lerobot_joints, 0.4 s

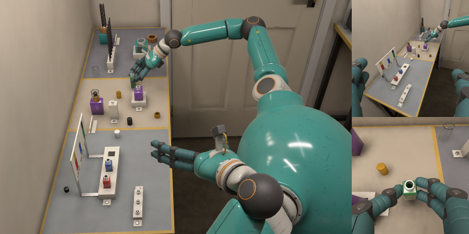R joints 84 102 -63 97 -77 35 -93, 632 -429 54, 66 22 -71, 32 -95 0, 16, tips 0 -18 145, 12 15 147, -12 15 147. L joints 81 81 49 138 -57 95 -55, 271 204 373, 64 -69 -33, -76 -62 -17, 126, tips 0 75 145, 12 -74 147, -12 -74 147. Torso joints 358. Base. Camera 164 754 937, 18 -73 -66, -97 -24 0
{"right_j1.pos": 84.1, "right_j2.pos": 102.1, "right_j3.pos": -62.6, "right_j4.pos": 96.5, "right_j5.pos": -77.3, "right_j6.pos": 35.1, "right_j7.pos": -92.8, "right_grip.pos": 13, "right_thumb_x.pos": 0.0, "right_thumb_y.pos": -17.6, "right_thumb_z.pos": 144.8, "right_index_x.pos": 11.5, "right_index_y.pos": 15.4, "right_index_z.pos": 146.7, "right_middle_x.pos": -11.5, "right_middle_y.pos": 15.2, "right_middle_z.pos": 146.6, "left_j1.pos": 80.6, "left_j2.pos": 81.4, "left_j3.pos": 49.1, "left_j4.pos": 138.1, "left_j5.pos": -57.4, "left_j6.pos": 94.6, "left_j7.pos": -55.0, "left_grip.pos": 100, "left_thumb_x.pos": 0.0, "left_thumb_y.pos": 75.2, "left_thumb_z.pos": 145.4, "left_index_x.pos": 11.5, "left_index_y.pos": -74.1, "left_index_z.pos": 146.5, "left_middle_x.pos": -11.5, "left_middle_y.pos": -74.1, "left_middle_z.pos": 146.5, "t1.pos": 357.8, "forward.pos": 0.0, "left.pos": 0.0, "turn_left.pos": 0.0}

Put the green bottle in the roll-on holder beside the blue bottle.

{"right_j1.pos": 91.2, "right_j2.pos": 102.7, "right_j3.pos": -56.4, "right_j4.pos": 98.8, "right_j5.pos": -79.9, "right_j6.pos": 47.4, "right_j7.pos": -85.8, "right_grip.pos": 1, "right_thumb_x.pos": 0.0, "right_thumb_y.pos": -2.9, "right_thumb_z.pos": 138.8, "right_index_x.pos": 11.5, "right_index_y.pos": 3.9, "right_index_z.pos": 142.8, "right_middle_x.pos": -11.5, "right_middle_y.pos": 4.3, "right_middle_z.pos": 142.9, "left_j1.pos": 80.6, "left_j2.pos": 81.3, "left_j3.pos": 49.2, "left_j4.pos": 138.1, "left_j5.pos": -57.4, "left_j6.pos": 94.6, "left_j7.pos": -55.1, "left_grip.pos": 100, "left_thumb_x.pos": 0.0, "left_thumb_y.pos": 75.2, "left_thumb_z.pos": 145.4, "left_index_x.pos": 11.5, "left_index_y.pos": -74.1, "left_index_z.pos": 146.5, "left_middle_x.pos": -11.5, "left_middle_y.pos": -74.1, "left_middle_z.pos": 146.5, "t1.pos": 357.9, "forward.pos": 0.0, "left.pos": 0.0, "turn_left.pos": 0.0}
